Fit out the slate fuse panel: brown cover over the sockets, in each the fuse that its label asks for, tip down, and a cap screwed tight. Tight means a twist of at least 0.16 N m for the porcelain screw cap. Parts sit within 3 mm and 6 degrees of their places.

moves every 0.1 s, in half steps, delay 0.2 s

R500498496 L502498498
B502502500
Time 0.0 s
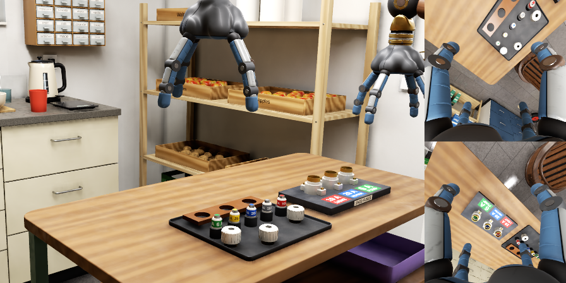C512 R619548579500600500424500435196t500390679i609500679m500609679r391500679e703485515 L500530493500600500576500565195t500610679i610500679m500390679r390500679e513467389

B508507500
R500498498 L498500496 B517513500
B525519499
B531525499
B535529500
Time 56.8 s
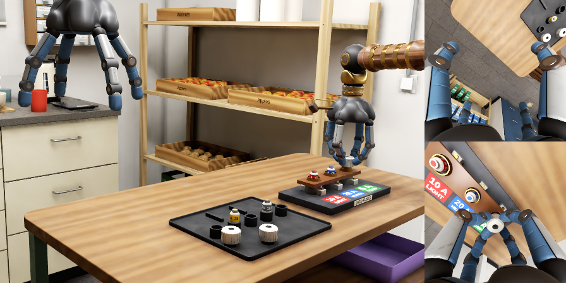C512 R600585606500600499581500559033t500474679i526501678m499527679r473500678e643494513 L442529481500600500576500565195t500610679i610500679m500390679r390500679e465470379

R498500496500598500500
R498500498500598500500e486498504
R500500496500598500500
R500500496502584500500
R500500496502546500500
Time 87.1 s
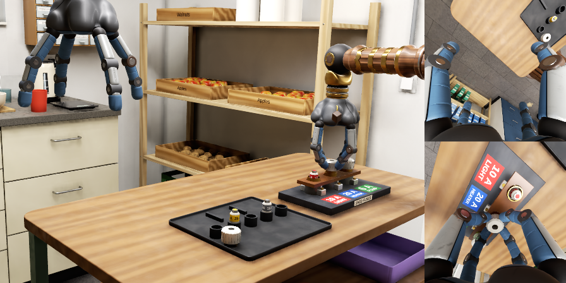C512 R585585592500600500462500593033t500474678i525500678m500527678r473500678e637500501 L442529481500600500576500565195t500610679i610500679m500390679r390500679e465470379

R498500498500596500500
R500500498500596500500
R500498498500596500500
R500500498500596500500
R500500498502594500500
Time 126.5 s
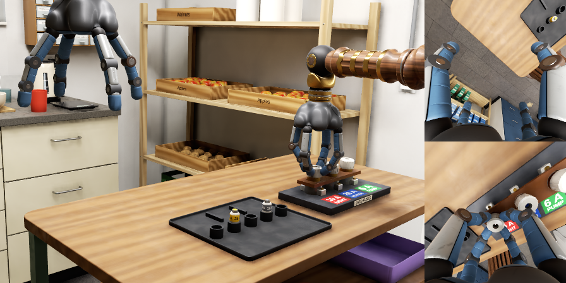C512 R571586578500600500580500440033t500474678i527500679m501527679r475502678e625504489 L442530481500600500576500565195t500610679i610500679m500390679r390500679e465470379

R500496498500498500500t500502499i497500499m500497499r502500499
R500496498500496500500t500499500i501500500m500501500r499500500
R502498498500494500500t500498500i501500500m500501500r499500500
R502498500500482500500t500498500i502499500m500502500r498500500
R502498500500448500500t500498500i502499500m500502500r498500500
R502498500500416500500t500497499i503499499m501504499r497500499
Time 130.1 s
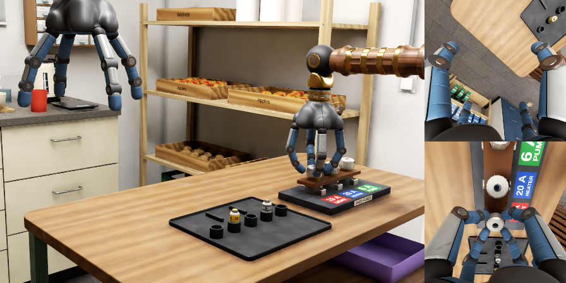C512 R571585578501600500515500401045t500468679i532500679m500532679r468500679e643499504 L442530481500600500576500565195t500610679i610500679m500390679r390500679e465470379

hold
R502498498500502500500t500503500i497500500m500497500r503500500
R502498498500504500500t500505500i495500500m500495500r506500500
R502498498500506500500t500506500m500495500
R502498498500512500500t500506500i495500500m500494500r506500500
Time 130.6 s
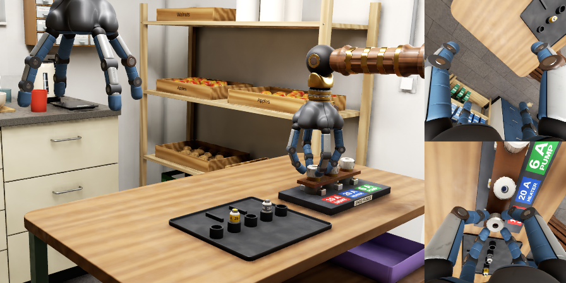C512 R570585578500600500517500401042t500469679i531500679m500531679r469500679e643499504 L442530481500600500576500565195t500610679i610500679m500390679r390500679e465470379

R502500498500546500500t500500499i500500499m500497500r501500500
R502500498500582500500t500505497i493500496m500493496r508500496
R502500498500598500500t500510494i486500493m499486492r514499492
R502500498500600500500t500514493i481501491m499482490r519499490
R502498498500600500500i482501492r517499491
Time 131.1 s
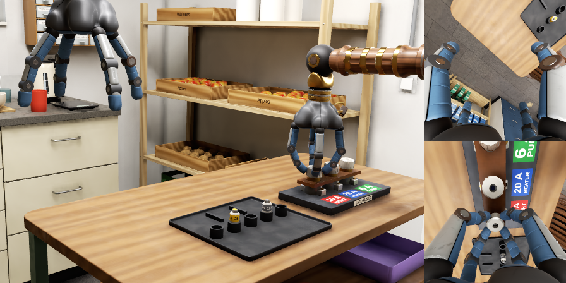C512 R570585578500600500472500404036t500472679i528499678m501527679r473501679e640501501 L442530481500600500576500565195t500610679i610500679m500390679r390500679e465470379

R502498498500600500500t500513494i483501492m499484492
R502498498502598498500
R502498496500596498500r517498491
R502498496500596500500
R502498498500596500500e490498502
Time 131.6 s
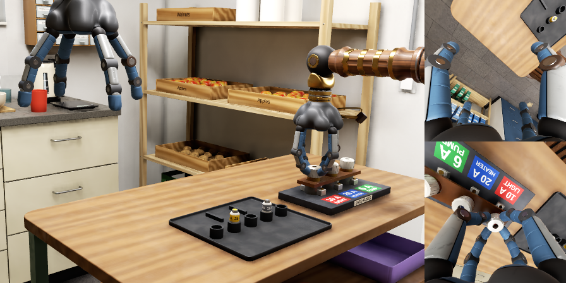C512 R571586578500600500405500468034t500473678i527500678m500526678r474501679e636502497 L442530481500600500576500565195t500610679i610500679m500390679r390500679e465470379

R502498496500596500500
R502498496500596500500
R500498496500596500500
R500498496500594500500
R500498496500594500500
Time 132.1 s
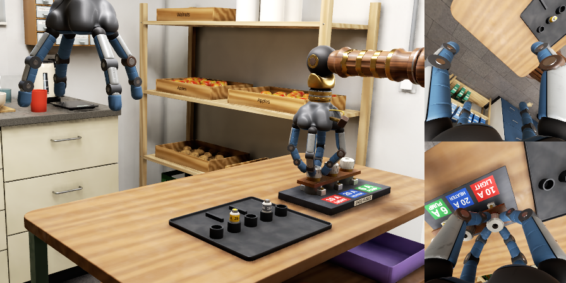C512 R571586578500600500418500557034t500473678i527500678m500526678r474500679e633503495 L442530481500600500576500565195t500610679i610500679m500390679r390500679e465470379

R500498496500596500500
R500496498500596500500
R500496498500596500500
R500498498500594500500
R500498498500594500500e492496506
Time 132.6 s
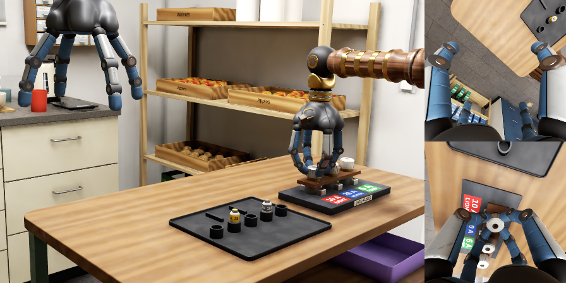C512 R571586578500600500496500600034t500473678i527500678m500526678r474501679e630503492 L442530481500600500576500565195t500610679i610500679m500390679r390500679e465470379

R500496498500596500500
R500496498500596500500
R500498498500596500500
R500496498500588500500m499483491r518497491
R500496498500562500500
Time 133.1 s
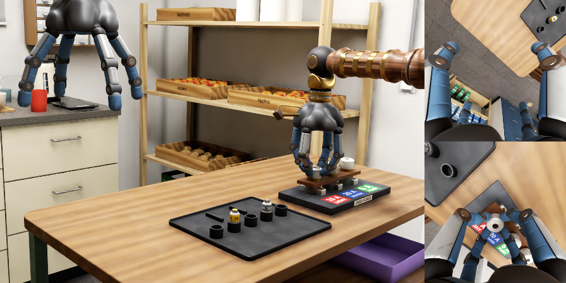C512 R571586578500600500577500564034t500473678i527500678m500526678r474501679e628503491 L442530481500600500576500565195t500610679i610500679m500390679r390500679e465470379

R500496498502538500500
R500496498502526500500
R500496498500524500500
R500496500500526500500
R500496500500524500500i483503492m496483491r517495491
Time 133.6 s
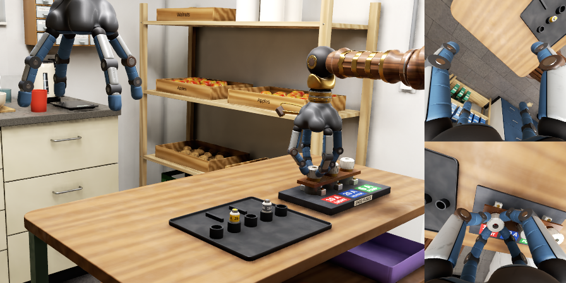C512 R571586578500600500598500521033t500473678i527499678m501526678r474501678e627504490 L442530481500600500576500565195t500610679i610500679m500390679r390500679e465470379

R500496500500518500500
R500496500500512500500
R500496500500508502500
R500496500500508502500i483504492m495483491r517494491
R500496500500510500500
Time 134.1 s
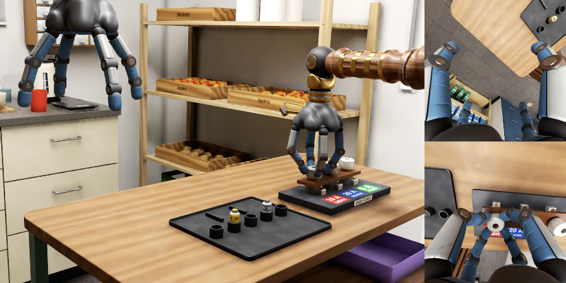C512 R571586578501600500600499505033t500473678i527499678m502526678r475502678e627504490 L442530481500600500576500565195t500610679i610500679m500390679r390500679e465470379

R500496500500510500500
R500496500500510500500
R500496500500510500500m495483491r517493491
R500496500500510500500
R500496500500510500500
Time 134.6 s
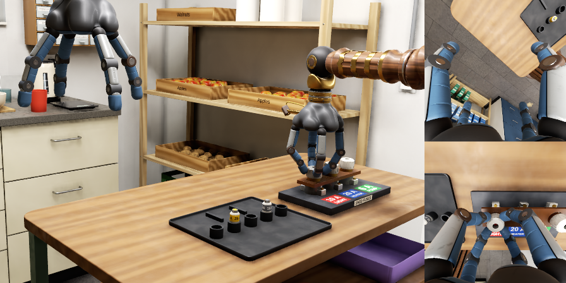C512 R571586578500600500600500496033t500474678i527499678m501526678r475502678e627504490 L442530481500600500576500565195t500610679i610500679m500390679r390500679e465470379

R500496500500508500500
R500496500500508502500
R500496500500510502500t500511495i483505492m494483491r517491491
R500496500500510500500
R500498500500510500500
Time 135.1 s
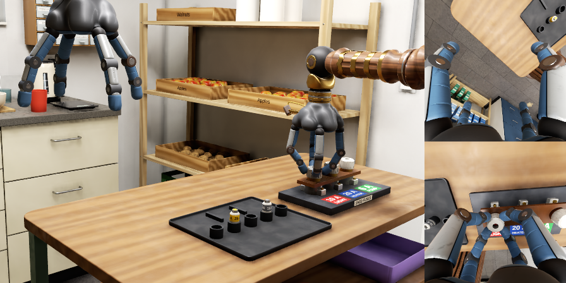C512 R571586578500600500599500488033t500474678i527499678m502526678r475502678e626504490 L442530481500600500576500565195t500610679i610500679m500390679r390500679e465470379

R500498500500512500500i483507491m492483491
R500496500500512500500
R500498500500510500500i483509492m490483491r516490491
R500498500500510500500
R500496500500512502500
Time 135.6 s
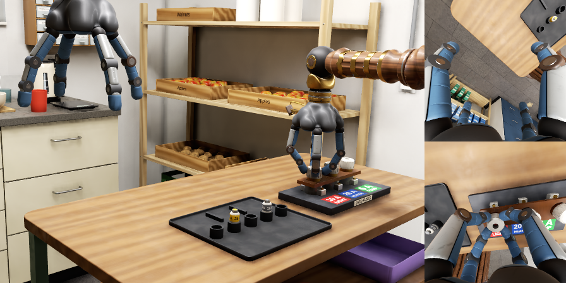C512 R571586578500600500598500480033t500474678i527498678m503526678r475502678e626504490 L442530481500600500576500565195t500610679i610500679m500390679r390500679e465470379

R502498498500500500500
Rt501511495i484511492m488483491r517488491
hold
hold
hold
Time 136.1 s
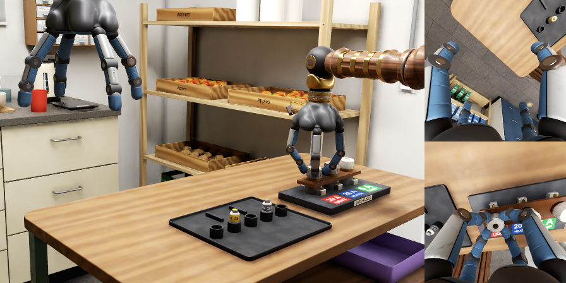C512 R571586578501600500598499480034t500474679i527498678m503527679r474502679e626504490 L442530481500600500576500565195t500610679i610500679m500390679r390500679e465470379

Rt501510495i484508492m491483491r517492491
Rt500505498i492504497m496492497r508496497
R502498498500502500500t500499500i500501500m499500500r500499500
Ri501500500m500501500r499500500
R502494498500500500500t500498500i502501500m499501500r498499500
R502470500t500498499i502501499m499502499r498499499
R502442500t500497499i502501499m499503499r497500499
R506414496t500495500i505501500m499506500r493499500
R510400490t500495501i504501501m498505501
R516402482
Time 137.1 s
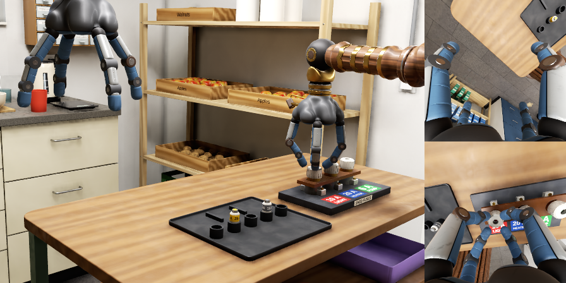C512 R571577578501600500598499480041t500470678i531498678m503530678r471502678e627504488 L442530481500600500576500565195t500610679i610500679m500390679r390500679e465470379

R521414475i501501500
R521438477498502500500i501501500m499501500r499499500
R516462484
R510482492498502498500
hold
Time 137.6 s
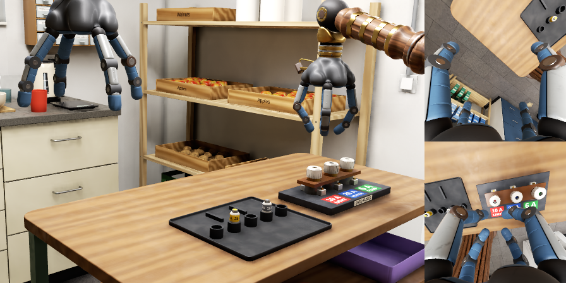C512 R575555573500600501598500479049t500466679i534500679m500534679r466500679e629506485 L442530480500600500576500565195t500610679i610500679m500390679r390500679e465470379

hold
hold
hold
hold
hold
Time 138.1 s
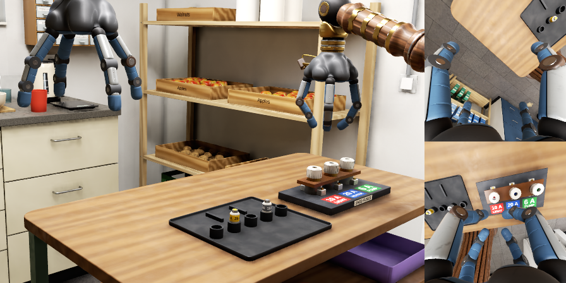C512 R575554572501600500598499478049t500466679i535500679m500535679r465500679e629506485 L442530481500600500576500565195t500610679i610500679m500390679r390500679e465470379

hold
hold
hold
hold
hold
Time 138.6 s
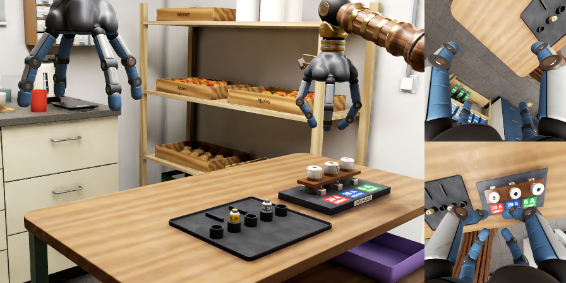C512 R575554572501600500598499478049t500466679i535500679m500535679r465500679e628505485 L442530481500600500576500565195t500610679i610500679m500390679r390500679e465470379

hold
hold
hold
hold
hold
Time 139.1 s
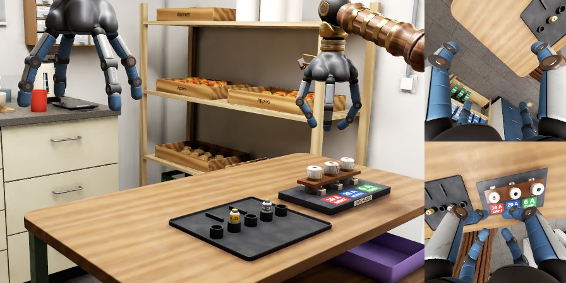C512 R575554572501600500598499478049t500466679i535500679m500535679r465500679e628505485 L442530481500600500576500565195t500610679i610500679m500390679r390500679e465470379

done
